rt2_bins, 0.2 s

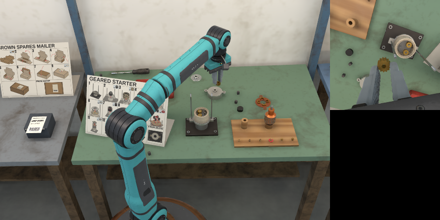R 307 -452 302, 0 -1 -100, -18 98 -1, 17. Base. Camera -911 141 1391, 71 -19 -68, -33 -94 -7

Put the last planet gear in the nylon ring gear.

0 138 150 108 129 129 155 255 128 128 128
